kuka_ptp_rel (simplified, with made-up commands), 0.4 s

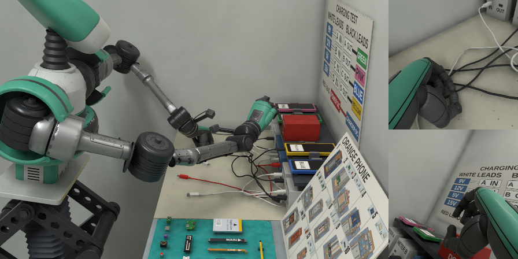R joints 74 -10 -83 43 -132 -24 -156, 615 299 188, 39 83 -39, 27 31 91, 7, tips 17 31 106, 18 63 107, 6 43 74, -10 40 66, -21 39 60. L joints 96 83 -123 124 -156 78 -29, 433 418 -4, 38 -1 -92, -15 -99 -5, 0, tips 18 -37 106, 19 -54 108, 7 -44 75, -10 -40 66, -21 -39 60. Torso joints 229. Base. Camera 504 -1185 714, -8 93 -36, 100 8 -2

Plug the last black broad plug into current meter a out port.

R: PTP_REL {A1 0.04, A2 -0.08, A3 -0.07, A4 -0.17, A5 -0.02, A6 -0.07, A7 0.12}
L: PTP_REL {A1 0.00, A2 -0.04, A3 0.00, A4 -0.06, A5 0.03, A6 -0.03, A7 -0.01}
L: SET_thumb({thumb_x 0.0, thumb_y -3.5, thumb_z -0.1})
L: SET_index({index_x 1.1, index_y 3.7, index_z -1.2})
